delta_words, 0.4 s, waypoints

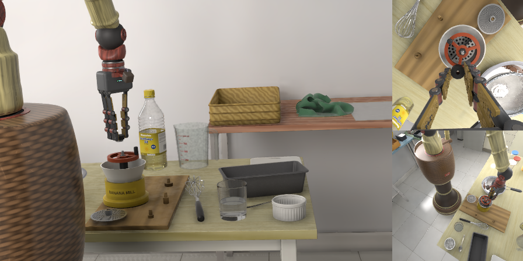R -245 382 1841, 0 100 0, -78 0 -62, 27. Base. Camera 595, -1 21 98, 100 6 0

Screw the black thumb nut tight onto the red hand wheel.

R right 6 up 10 near 19 ccw 50 close 6 B500500500
